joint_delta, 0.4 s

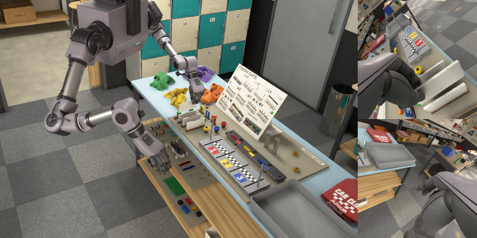R joints 2 43 124 40 -80 25, 474 -378 330, -1 12 -99, 100 1 -1, 96, tips 15 -12 123, 26 105 124, 5 106 125, -16 106 122, -40 102 103. L joints -47 48 127 36 -37 -4, 254 348 144, -4 0 -100, -86 50 4, 1, tips 15 -39 124, 21 -55 126, 5 -54 125, -12 -43 55, -28 -40 51. Torso joints 783. Base. Camera 1023 -1201 1203, -40 72 -57, 86 51 4

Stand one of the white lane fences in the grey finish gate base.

R501500500501500500500 L732346572516143466499t502483493i499511495m500508496r500500500l500500500
